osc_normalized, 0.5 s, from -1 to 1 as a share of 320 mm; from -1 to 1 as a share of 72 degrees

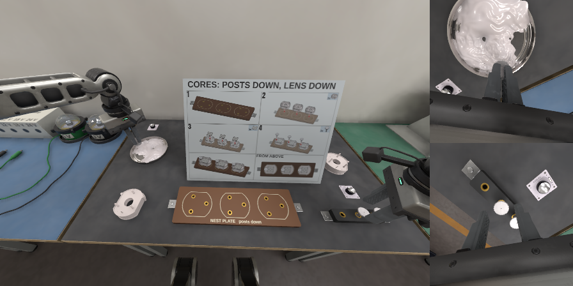R 247 -375 863, 0 0 -100, 85 -52 0, 40. L 492 287 851, 0 0 -100, -68 73 0, 5. Base. Head 0 46. Camera 121 0 1216, 70 0 -72, 0 -100 0

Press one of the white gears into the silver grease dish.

[0.001, 0.003, -0.062, 0.000, 0.000, 0.000, 0.27, -0.002, -0.001, -0.074, 0.000, 0.000, 0.000, 1.00, 0.000, 0.000, 0.000, 0.000, 0.000]
